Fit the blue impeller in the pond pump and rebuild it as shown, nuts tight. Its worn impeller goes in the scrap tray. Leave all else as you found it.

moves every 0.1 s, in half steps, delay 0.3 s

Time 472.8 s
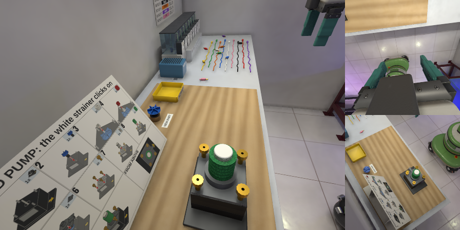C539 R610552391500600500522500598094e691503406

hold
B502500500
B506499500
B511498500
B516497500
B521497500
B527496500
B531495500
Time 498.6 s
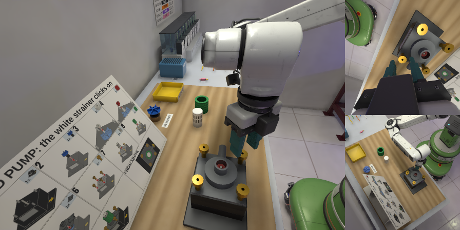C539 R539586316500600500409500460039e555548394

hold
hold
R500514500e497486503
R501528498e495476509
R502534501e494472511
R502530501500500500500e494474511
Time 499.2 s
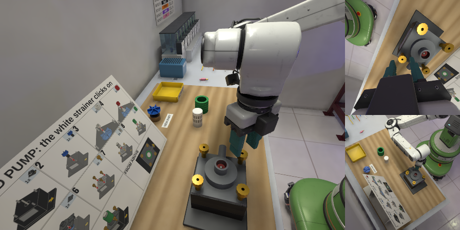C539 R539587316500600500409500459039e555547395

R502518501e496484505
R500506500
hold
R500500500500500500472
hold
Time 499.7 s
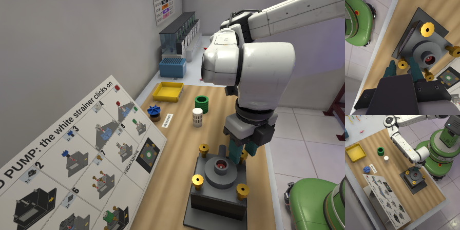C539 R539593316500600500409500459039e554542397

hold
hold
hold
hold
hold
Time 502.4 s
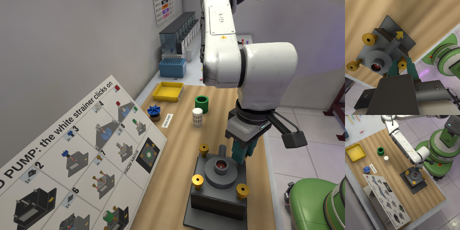C539 R539593316500600500567500574025e542507394

R500498500500384500500
R500498500500386500500
R500498500500394500500e496484492
R500498500500430500500
hold
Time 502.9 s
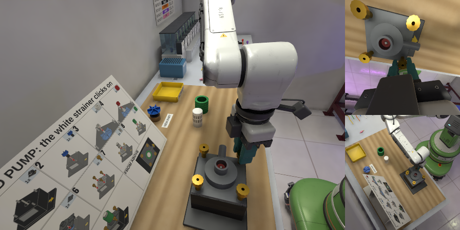C539 R539593316500600500480500598025e541502392

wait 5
R498496499
hold
hold
R498496499500500500510
R498496499500500500508
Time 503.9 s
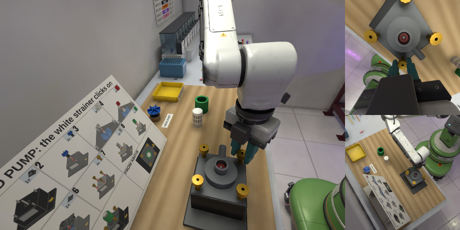C539 R539593316500600500435500576025e540500391

hold
hold
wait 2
R502500501500524500500
R502500501500568500500
R500500500500602500500
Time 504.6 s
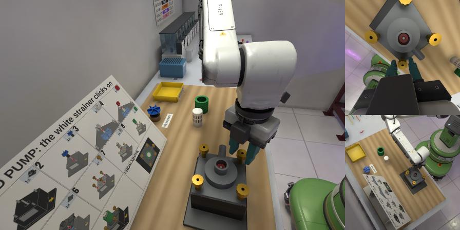C539 R539593316500600500435500576033e540499391

R500500500500614500500
R500500500500616500500
R502500501500614500500e506528508
R500500500500614500500
R500500500500614500500
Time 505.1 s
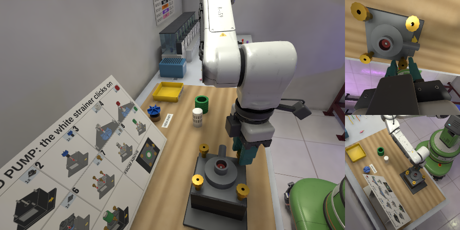C539 R539593316500600500502500600033e541502392

R500498500500616500500
R502498501500616500500
R502500501500614500500
R500500500500614500500
R500500500500614500500e510536508
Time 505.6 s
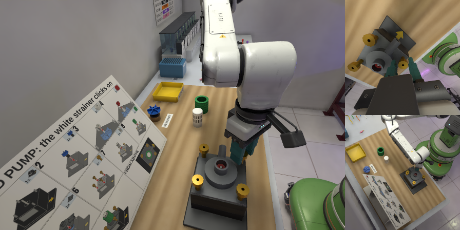C539 R539593316500600500588500548033e543509394

R500500500500614500500
R500500500500616500500
R500498500502616501500
R501498498502614501500
R500500500500614500500e512538502
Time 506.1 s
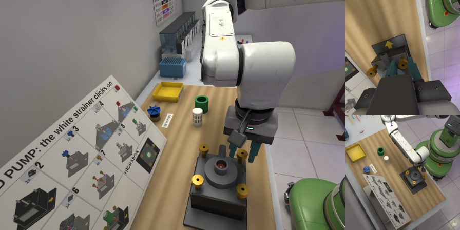C539 R539593316500600500586499449033e545517397

R500500500500614500500
R500500500500616500500
R500500500502616501500
R502500501500614500500e517546500
R501500498500614500500
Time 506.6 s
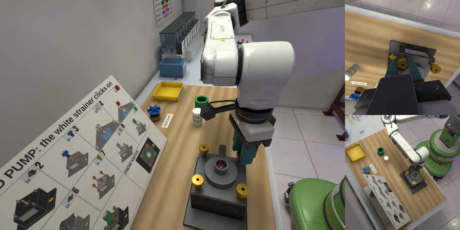C539 R539593316500600500489500401033e548528398

R500500500500614500500
R500498500502590501500
R502498501502546501500
hold
hold
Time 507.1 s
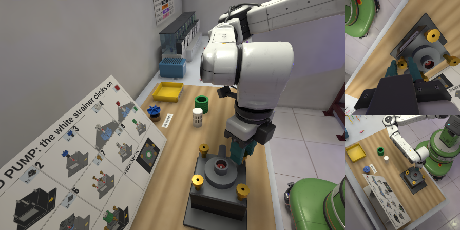C539 R539593316500600500411500454033e552539397

R500500500500500500479
hold
hold
hold
hold
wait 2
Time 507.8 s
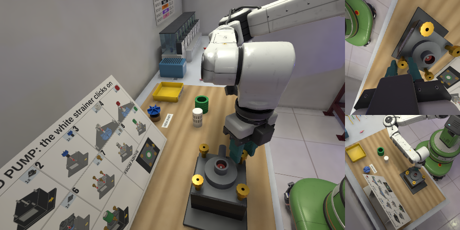C539 R539593316500600500409500460026e552539397

hold
R501500498500474500500
R501500498500430500500
R501500498500398500500
R500500500498386499500
R500500500498384499500e489462502
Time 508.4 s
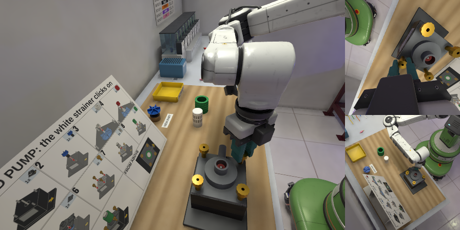C539 R539593316500600500415500448023e551536397

R500500500500384500500
R500500500500386500500
R500500500500386500500
R500500500500386500500
R502500501500386500500
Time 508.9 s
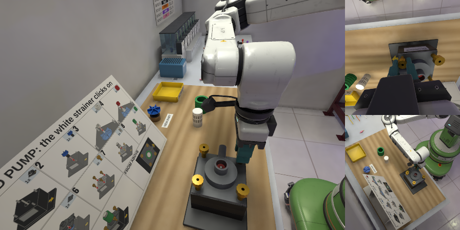C539 R539593316500600500490500400023e548528398

R502500501500384500500e492472497
R500500500500384500500
R499500502500386500500
R499500502500386500500
R499500502500384500500
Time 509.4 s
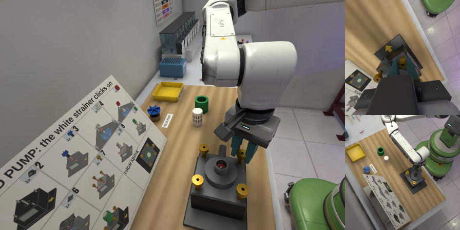C539 R539593316500600500587500450023e545517396

R499500502500384500500
R499500502500386500500
R499500502500386500500e495480496
R497500501500386500500
R497500501500386500500
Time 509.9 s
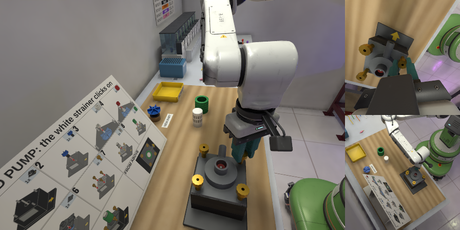C539 R539593316500600500587500550023e542508394

R497500501500384500500
R497500501500384500500
R497500501500386500500
R497500501500386500500
R498500499500410500500
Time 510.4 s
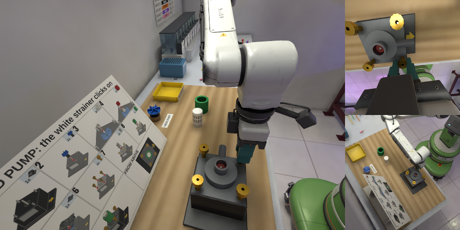C539 R539593316500600500511500599023e541503393

R498500499500454500500
hold
hold
hold
R498500499500500500510
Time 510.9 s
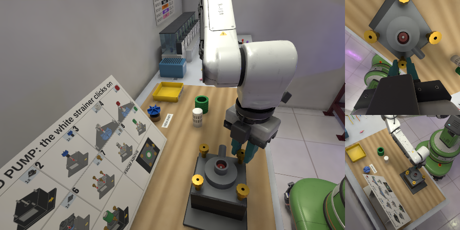C539 R539593316500600500435500576023e540499391

hold
hold
hold
hold
hold
R500498500500526500500
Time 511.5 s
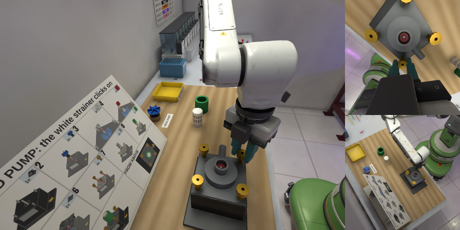C539 R539593316500600500434500575032e540499391

R500498500500570500500
R500500500500602500500e506524513
R500500500500614500500
R500500500500616500500
R500500500502614501500
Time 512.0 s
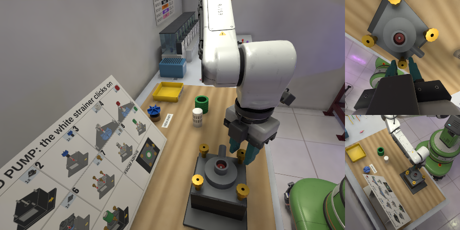C539 R539593316500600500462500592033e541501392

R500500500502614501500
R500498500500614500500
R500498500499616502500e509528512
R502500501500616500500
R503500499500614500500
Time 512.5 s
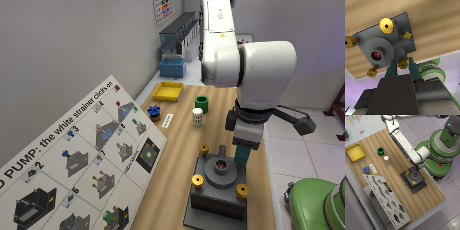C539 R539593316500600501552499586033e542506393

R500500500500614500500
R500500500500614500500
R500500500500616500500e511536510
R500498500502616501500
R500500500502614501500
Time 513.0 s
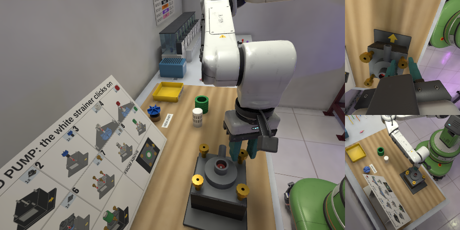C539 R539593316500600500600500499033e544513396

R501500498500614500500
R500500500500614500500
R500500500500614500500e513540505
R500500500502614501500
R502500501502616501500
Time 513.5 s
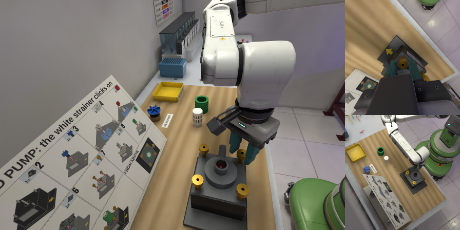C539 R539593316500600500549500413033e546521397

R500498500500616500500
R500500500500614500500e517546500
R500500500502614501500
R503500499502590501500
R500498500500546500500
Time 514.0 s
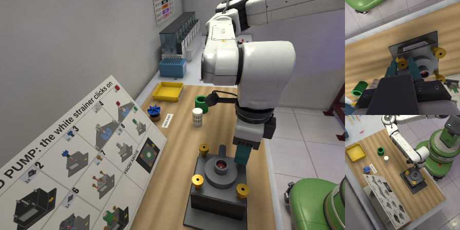C539 R539593316500600500449500414033e550531398

R500500500
hold
R500500500500500500478
R500498500
hold
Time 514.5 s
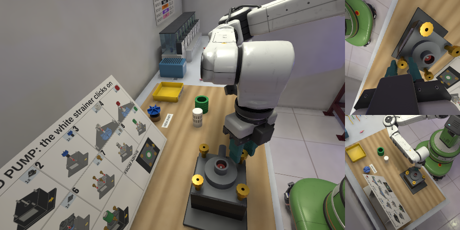C539 R539593316500600500409500459033e552539397

hold
hold
hold
R500500500499474502500
R500500500499430502500
R500500500500398500500
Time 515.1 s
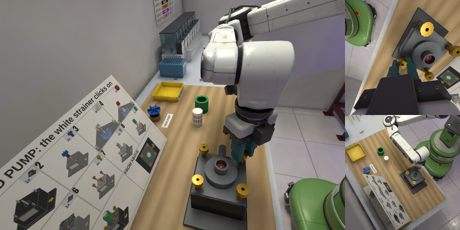C539 R539593316501600500409501459025e552539397

R500500500500386500500
R500500500500386500500
R500500500500386500500
R500500500500386500500
R500500500499384502500e491468497
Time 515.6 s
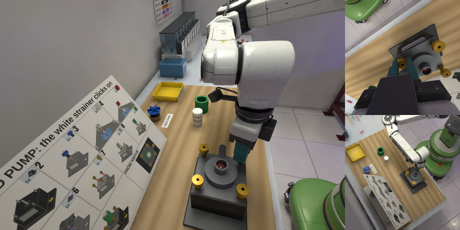C539 R539593316501600500460500408025e549529398

R500500500499384502500
R500500500500386500500
R500500500500386500500
R500500500500384500500
R499500502500384500500
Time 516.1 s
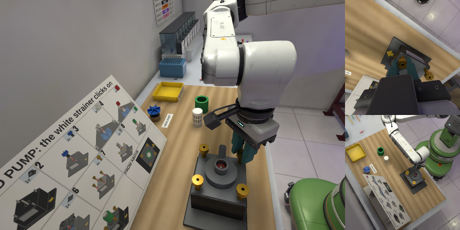C539 R539593316500600500559500419025e545519397

R499500502500386500500e494474498
R499500502500386500500
R499500502500386500500
R499500502500384500500
R499500502500384500500
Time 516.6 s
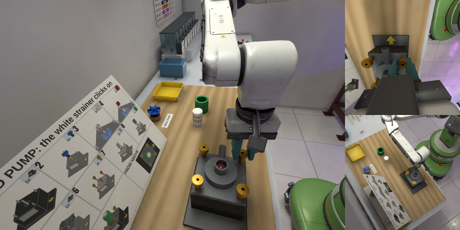C539 R539593316500600500600500510025e543511395

R497500501500386500500
R497500501500386500500
R497500501500386500500
R497500501499386502500e496482492
R497500501499384502500
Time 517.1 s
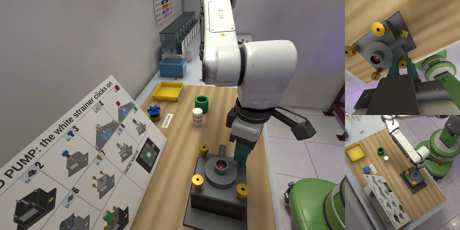C539 R539593316501600500542500591025e542504393

R498500499499384502500
R498500499499410502500
R498500499500454500500
hold
hold
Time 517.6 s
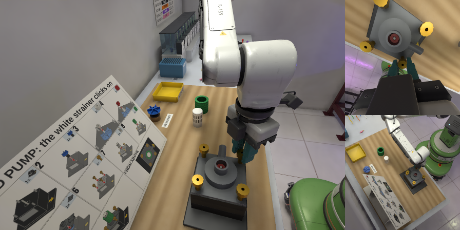C539 R539593316501600500451500587025e540499391

hold
R498500499499502502510
R498500499499502502508
hold
hold
R500498500500500500500
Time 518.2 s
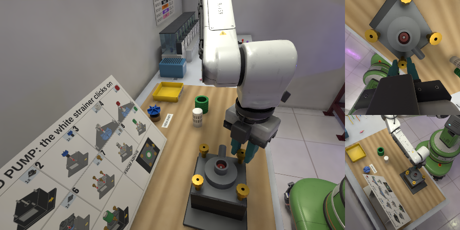C539 R539593316500600500434500575025e540498390

hold
R500500500500524500500
R500500500500570500500
R500500500500602500500e505524510
R500500500500614500500
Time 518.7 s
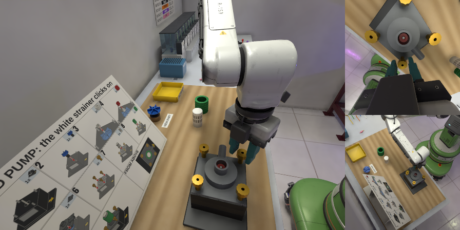C539 R539593316500600500434500576033e540498390

R502500501500614500500
R502498501500614500500
R500498500500616500500
R500500500500616500500
R501500498500614500500
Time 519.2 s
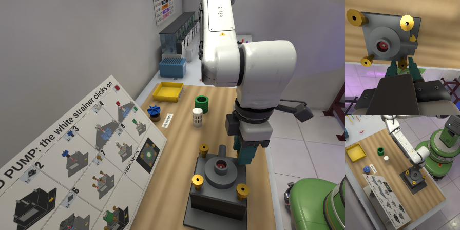C539 R539593316500600500523500597033e542504393

R500500500500614500500e507528509
R500500500500616500500
R500500500500616500500
R503498499500614500500e509534505
R502500501502614501500
